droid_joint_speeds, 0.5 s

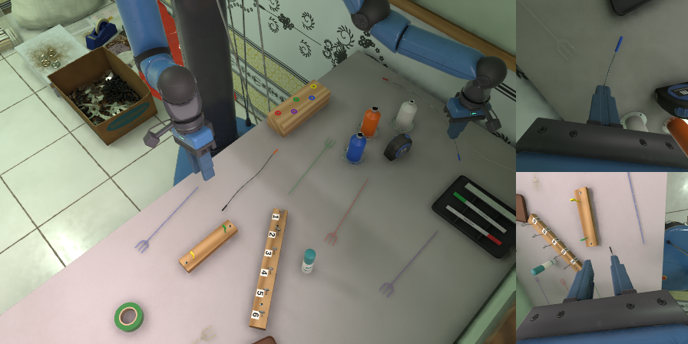R joints 3 -4 131 0 -107 -108, 441 -235 171, 32 -2 -95, -91 -27 -31, 30. L joints 25 34 59 0 -92 136, 582 444 59, 0 0 -100, -34 -94 0, 0. Torso joints 725. Base. Camera 981 -364 995, -48 24 -84, 47 88 -1

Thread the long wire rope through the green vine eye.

[0.00, 0.00, 0.00, 0.00, 0.00, 0.00, 0.68, -0.08, -0.24, 0.99, -0.12, -0.32, 0.10, 1.00, 0.000, 0.000, 0.000, 0.000]
